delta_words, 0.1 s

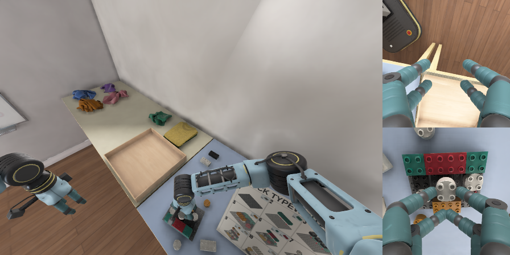R -29 662 195, -2 100 0, -86 -2 51, 24, tips 19 -20 130, 19 20 130, -19 5 126, -19 -5 126. L -426 519 179, 1 100 0, -86 0 50, 46, tips 18 31 131, 19 -31 131, -19 -31 131, -19 31 131. Base. Camera 738, 0 67 74, 100 0 0

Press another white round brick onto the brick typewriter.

R left 1 down 3 ccw 1 close 15t499530485i499455468m500471477r500530477 L right 0 tipaway 0t500500500i500500500m500500500r500500500 B500500500
